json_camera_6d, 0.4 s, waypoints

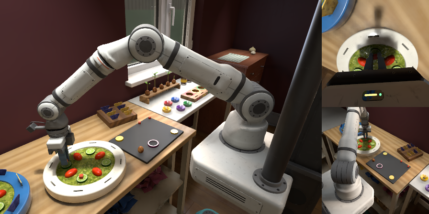R -360 201 773, -2 89 45, -11 -45 89, 12. Base. Camera 1406, 3 -89 -45
{"arm": {"position": [-0.360, 0.201, 0.773], "rotation": [-0.994, 0.031, -0.108, -0.110, -0.448, 0.887], "gripper": 0.012}, "base": [0.000, 0.000, 0.000]}

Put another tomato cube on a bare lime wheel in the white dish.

{"arm": {"position": [-0.361, 0.207, 0.776], "rotation": [-0.994, 0.031, -0.108, -0.110, -0.448, 0.887], "gripper": 0.011}, "base": [0.000, 0.000, 0.000]}
